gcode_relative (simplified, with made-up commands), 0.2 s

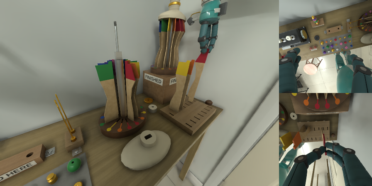R 505 -422 1042, -12 -10 -99, 30 -95 6, 0, tips 0 -8 145, 12 7 146, -12 7 146. L 340 322 1126, 1 0 -100, 0 -100 0, 126, tips 0 75 145, 12 -74 147, -12 -74 147. Base. Head -19 27. Camera 194 -30 1055, 84 -29 -45, -32 -95 0

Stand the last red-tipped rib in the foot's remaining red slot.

G4 P0
